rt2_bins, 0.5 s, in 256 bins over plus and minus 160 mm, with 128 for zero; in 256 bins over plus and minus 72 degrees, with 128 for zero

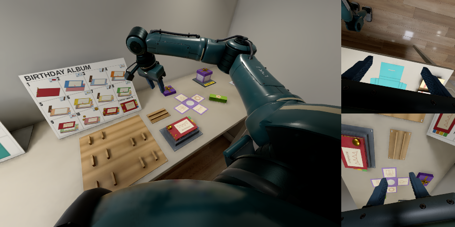R 522 -242 188, 11 -29 -95, 93 38 -1, 50. L 164 571 236, 0 0 -100, 0 100 0, 110. Base. Head -33 44. Camera 99 -44 470, 61 -39 -69, -54 -84 0

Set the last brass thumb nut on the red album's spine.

0 128 128 128 128 128 128 140 128 128 128 128 128 128 0 134 76 128 128 128
